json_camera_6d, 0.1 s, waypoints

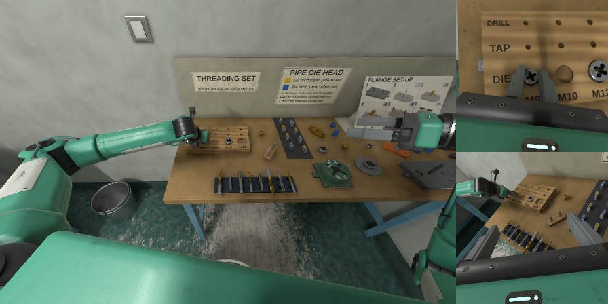R 334 -65 389, -68 -16 71, 72 -34 61, 110. L -120 -60 730, 14 9 99, 98 16 -15, 23. Base. Head 9 47. Camera 1412, 0 -68 -73
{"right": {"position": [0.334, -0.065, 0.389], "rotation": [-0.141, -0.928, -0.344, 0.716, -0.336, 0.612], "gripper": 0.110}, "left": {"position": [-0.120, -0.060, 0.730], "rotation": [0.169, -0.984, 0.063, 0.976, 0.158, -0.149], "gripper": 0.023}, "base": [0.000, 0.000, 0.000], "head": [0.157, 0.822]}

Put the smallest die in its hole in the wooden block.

{"right": {"position": [0.334, -0.064, 0.389], "rotation": [-0.141, -0.928, -0.345, 0.716, -0.337, 0.612], "gripper": 0.110}, "left": {"position": [-0.120, -0.061, 0.730], "rotation": [0.169, -0.984, 0.064, 0.976, 0.158, -0.150], "gripper": 0.030}, "base": [0.000, 0.000, 0.000], "head": [0.148, 0.808]}
